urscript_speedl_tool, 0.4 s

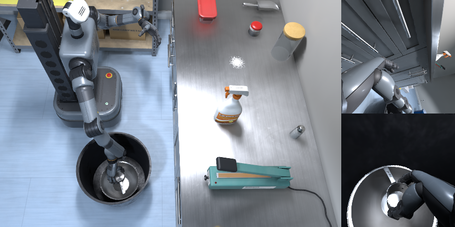R -210 1976 522, 42 90 -9, -46 13 -88, 68, tips 17 7 124, 27 89 125, 6 94 125, -16 87 121. L -35 1386 1199, -15 -13 -98, -94 -30 18, 96, tips 17 13 122, 29 -106 123, 6 -107 125, -18 -107 121. Camera 2116, 6 89 45, 100 -7 0

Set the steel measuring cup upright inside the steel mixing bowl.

speedl(in_tool([-0.073, 0.022, 0.161, 0.02, -0.01, -0.06]), a=5) # right
rq_move(113) # right
set_thumb([0.000, 0.000, 0.000]) # right
set_index([0.000, 0.000, 0.000]) # right
set_middle([0.000, 0.000, 0.000]) # right
set_ring([0.000, 0.000, 0.000]) # right
speedl(in_tool([0.000, 0.000, 0.000, 0.00, 0.00, 0.00]), a=5) # left
rq_move(0) # left
set_thumb([0.000, 0.000, 0.000]) # left
set_index([0.000, 0.000, 0.000]) # left
set_middle([0.000, 0.000, 0.000]) # left
set_ring([0.000, 0.000, 0.000]) # left
